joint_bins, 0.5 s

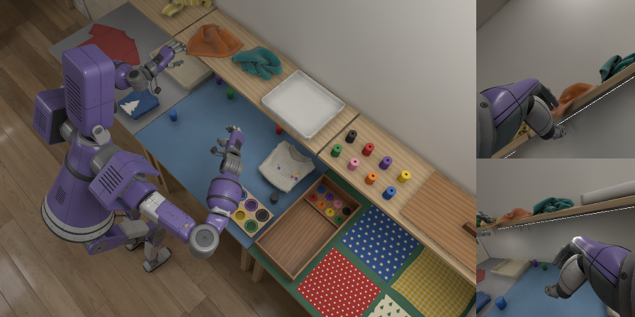R joints 53 81 -34 119 103 -24 27, 486 -201 1032, 8 75 -66, 98 6 18, 42, tips 15 18 124, 21 75 125, 4 76 126, -13 76 121. L joints 85 52 -62 132 -14 -73 76, 581 145 1146, 85 0 -53, -53 0 -85, 42, tips 15 -18 124, 21 -76 126, 4 -76 125, -13 -76 122. Torso joints 430. Base. Camera -50 -808 2353, 33 33 -88, 71 -70 1

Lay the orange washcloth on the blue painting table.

128 128 128 128 128 128 128 113 128 128 128 128 128 128 128 128 128 128 128 128 130 121 129 110 129 140 127 112 128 127 128 128 129 128 128 128 128 128 129 128 128 128 128 128
